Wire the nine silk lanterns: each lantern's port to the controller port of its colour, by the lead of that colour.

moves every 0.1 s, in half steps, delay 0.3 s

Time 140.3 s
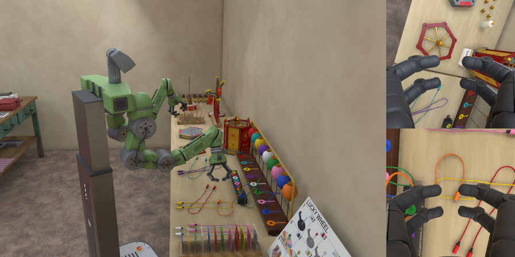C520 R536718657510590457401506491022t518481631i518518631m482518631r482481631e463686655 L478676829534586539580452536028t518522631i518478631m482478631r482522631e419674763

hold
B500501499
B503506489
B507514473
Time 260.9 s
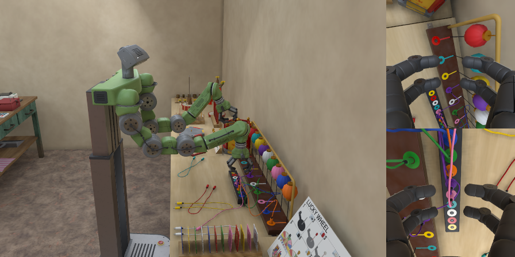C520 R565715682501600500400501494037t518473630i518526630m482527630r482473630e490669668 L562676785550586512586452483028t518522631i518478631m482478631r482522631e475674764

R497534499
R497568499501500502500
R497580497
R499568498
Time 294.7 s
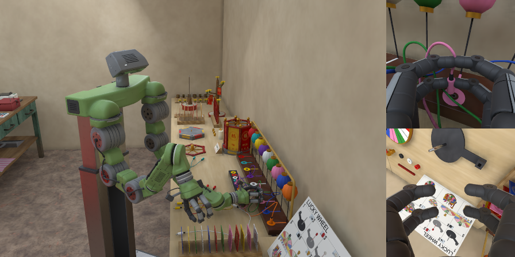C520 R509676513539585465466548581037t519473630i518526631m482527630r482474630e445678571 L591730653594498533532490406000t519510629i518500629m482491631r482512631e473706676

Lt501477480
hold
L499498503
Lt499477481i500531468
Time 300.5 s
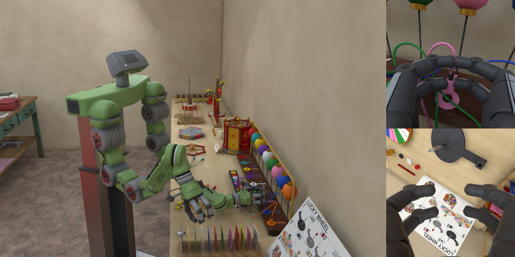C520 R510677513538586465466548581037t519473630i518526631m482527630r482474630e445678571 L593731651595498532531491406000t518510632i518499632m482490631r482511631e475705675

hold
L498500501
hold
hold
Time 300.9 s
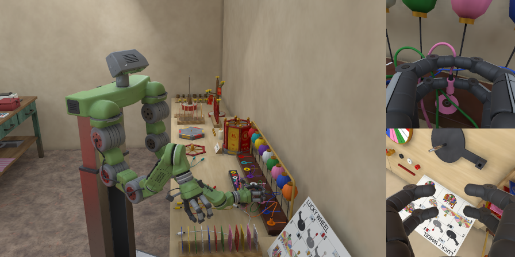C520 R509676513539585465466548581037t519473630i518526631m482527630r482474630e445678571 L593728651595498532531490406000t518510632i518499632m482490631r482511631e475705675

L499506503510500509500
L498512501517500518500
L498512501512500515500
L498508501
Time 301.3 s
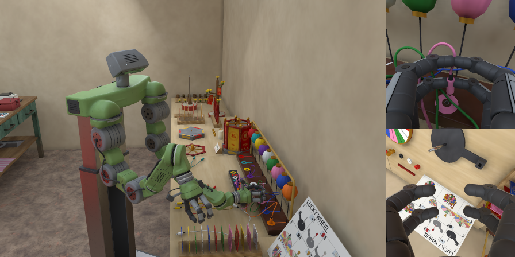C520 R510677513539585465466548581037t519473630i518526631m482527630r482474630e445678571 L593728651595498532531490406000t518510632i518499632m482490631r482511631e475705675

L499506503
L501506502
L506506498
L509504497
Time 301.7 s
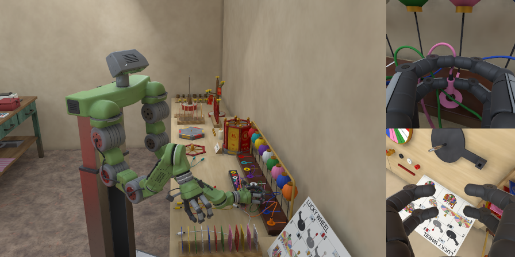C520 R510676513539585465466548581037t519473630i518526631m482527630r482474630e445678571 L593731651595504532532501405000t518510632i518499632m482490631r482511631e474705675

L513504495
L514504493
L516504492
L513504495
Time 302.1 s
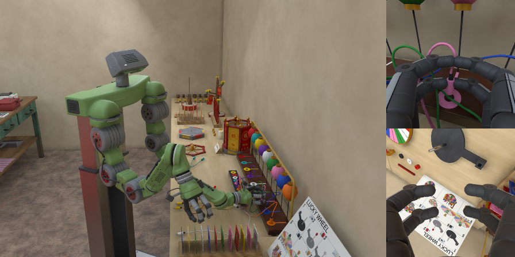C520 R509676513539585465466548581037t519473630i518526631m482527630r482474630e445678571 L594731650595504532532501405000t518510632i518499632m482490631r482511631e476704674

hold
hold
L490498508
L483494512
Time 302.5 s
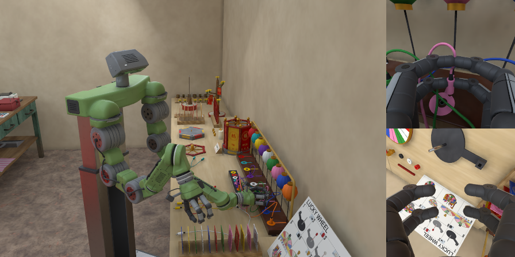C520 R510677513539586465466548581037t519473630i518526631m482527630r482474630e445678571 L597731648595504532532501405000t518510632i518499632m482490631r482511631e479703672

L479492513
L481494513
L486496509
hold
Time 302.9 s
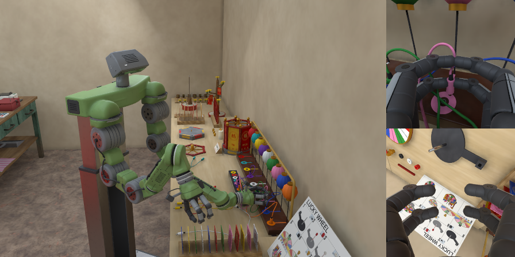C520 R510677513539586465466548581037t519473630i518526631m482527630r482474630e445678571 L596731649595505532532501405000t518510632i518499632m482490631r482511631e477704673

hold
hold
hold
hold
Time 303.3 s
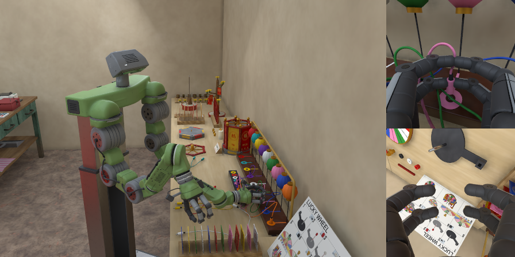C520 R509676513539585465466548581037t519473630i518526631m482527630r482474630e445678571 L593730651595504532532500405000t518510632i518499632m482490631r482511631e474704675

L493498504
L487498506
L489500506
L494504502
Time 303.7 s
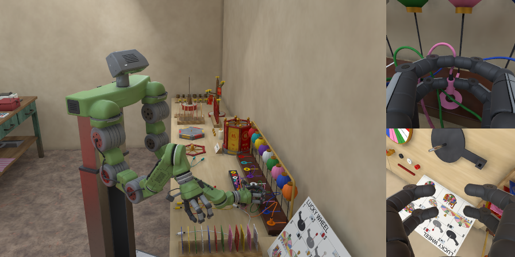C520 R510677513539585465466548581037t519473630i518526631m482527630r482474630e445678571 L593730651595504532532501405000t518510632i518499632m482490631r482511631e474704675

L498508501
L500508500
L506504500
L510504499
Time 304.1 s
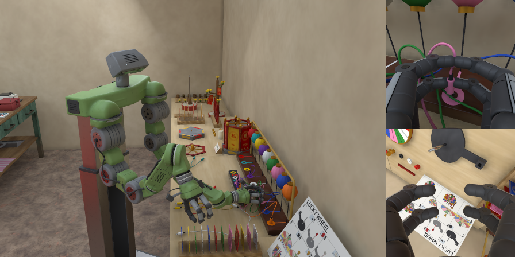C520 R509676513539585465466548581037t519473630i518526631m482527630r482474630e445678571 L591731652595504532532500405000t518510632i518499632m482490631r482511631e473705676

L513504495
L515502495
L516500497
L516500497
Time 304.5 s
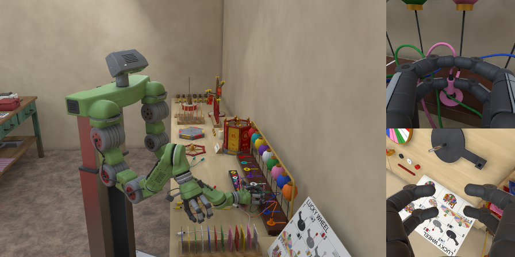C520 R509676513539585465466548581037t519473630i518526631m482527630r482474630e445678571 L593732651595504532532501405000t518510632i518499632m482490631r482511631e474705675

L517498494
L519498494
L517498494
L507496496
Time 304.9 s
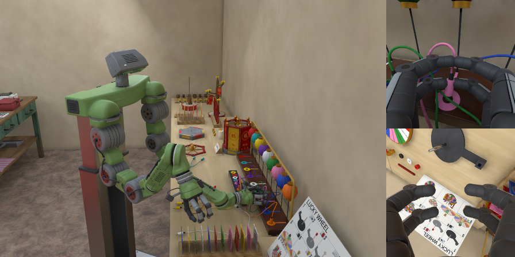C520 R509676513539585465466548581037t519473630i518526631m482527630r482474630e445678571 L595732650595505532532501405000t518510632i518499632m482489631r482511631e477704673

L496490499
L487486505
L484486508
L482490508
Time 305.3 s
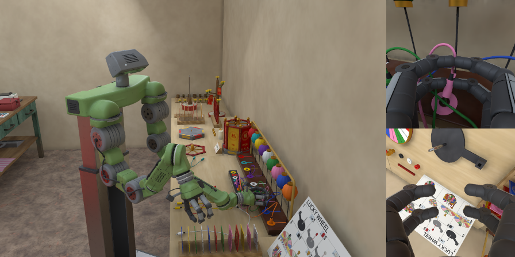C520 R510676513539585465466548581037t519473630i518526631m482527630r482474630e445678571 L597732650595505532532502405000t517510632i518499632m482488631r482510631e479703672

L486496507t501479481i500530469m500533472r500467472
Lt501482485i500526475m500529478r500471478
Lt501485488i500522481m500525483r500475483
Lt501488491i500519485m500522487r500478487
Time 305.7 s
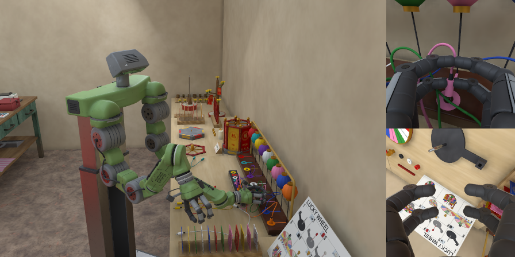C520 R510677513538586465466548581037t519473630i518526631m482527630r482474630e445678571 L594731650595505532532501405000t517510632i518499632m482489631r482511631e475704675

L499500503r500478486
L499502503m500522486
L499506503t500487490
L499510503
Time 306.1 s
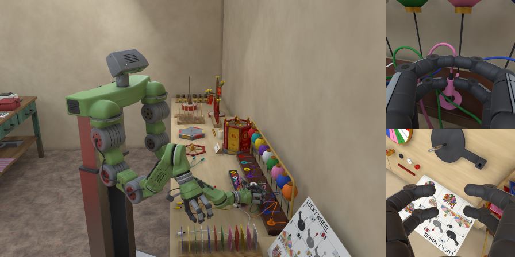C520 R510677513539585465466548581037t519473630i518526631m482527630r482474630e445678571 L593730651595504532532501405000t518511632i518499632m482489632r482511632e475704675

L499512503
L497516503t500486489i500520482m500524483r500476483
L497522503t500483487i500523479m500527480r500473480
L497530503t501481485i500526475m500530476r500470476
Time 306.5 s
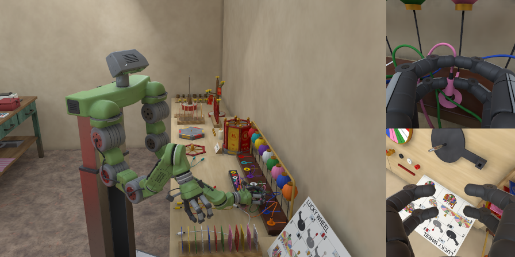C520 R509676513539585465466548581037t519473630i518526631m482527630r482474630e445678571 L593731651595504532532500405000t518511632i518499632m482489632r482511632e475704675

L495538504t501479483i500528471m500532473r500468473
L493538504t500477480i500531467m500535469r500465468
Lt500476478i500532463m500537465r500463464
hold
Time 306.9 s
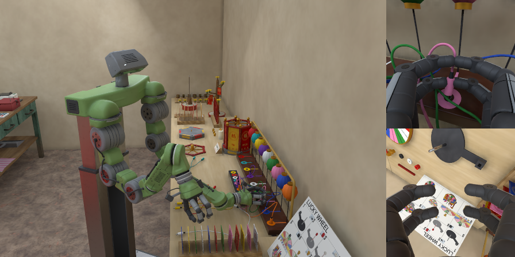C520 R509676513539585465466548581037t519473630i518526631m482527630r482474630e445678571 L594732651595503532532500405000t518510632i518499632m482489632r482511632e476704674

hold
Lt501476478m500538465r500462463
hold
Lt501475478
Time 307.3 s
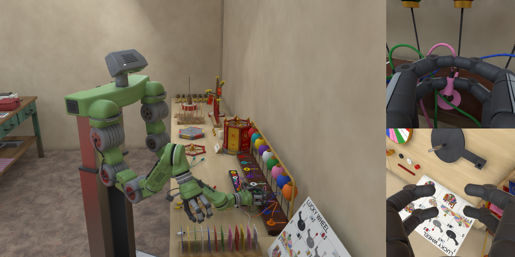C520 R509676513539585465466548581037t519473630i518526631m482527630r482474630e445678571 L595732651595503532532500405000t518510631i518499632m482489632r482511633e477704674

L487526505m500539464r500462462
L487518505t501475477
L489510506m500540464r500461462
L491504505t501475477
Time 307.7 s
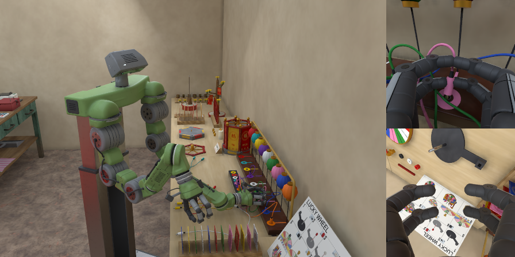C520 R509676513539585465466548581037t519473630i518526631m482527630r482474630e445678571 L595732651595503532532500405000t517509631i518498632m482489632r482511633e477704674

L492498503
L494490502
L495482504
L497478503t500477481i500530469m500536469r500463468
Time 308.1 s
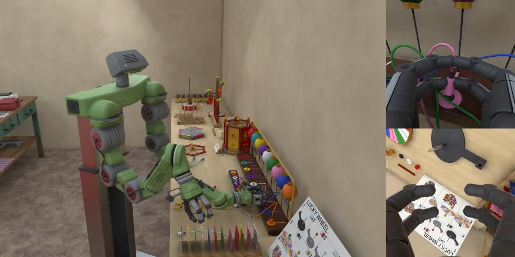C520 R510677513539586465466548581037t519473630i518526631m482527630r482474630e445678571 L594732651595504532532501405000t518509632i518498632m482490632r482511633e476704674

L499486503t500480484i500527475m500532475r500467474
Lt500483488i500522481m500528481r500471480
Lt500485490i500519485m500525485r500474484
Li500519484m500525484r500474483
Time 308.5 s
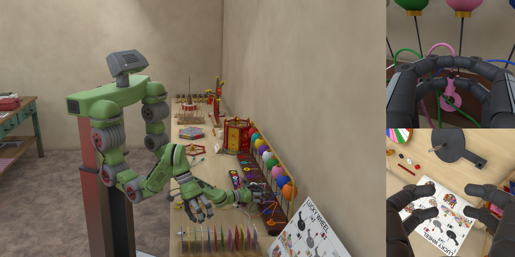C520 R509676513539585465466548581037t519473630i518526631m482527630r482474630e445678571 L593729651595504532532501405000t518509632i518498632m482490632r482511633e474704675

hold
hold
hold
hold
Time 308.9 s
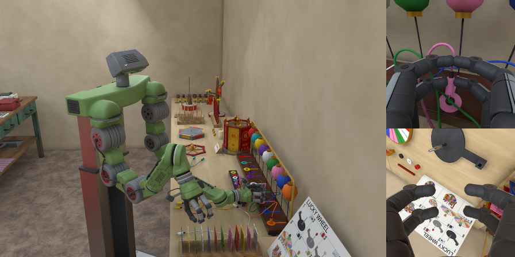C520 R510676513539585465466548581037t519473630i518526631m482527630r482474630e445678571 L593729651595504532532501405000t518509632i518498633m482490633r482511634e474704675

L498500501
hold
L499500503
hold
L494496502
L487492498
L476486491
L467482484
L456478477
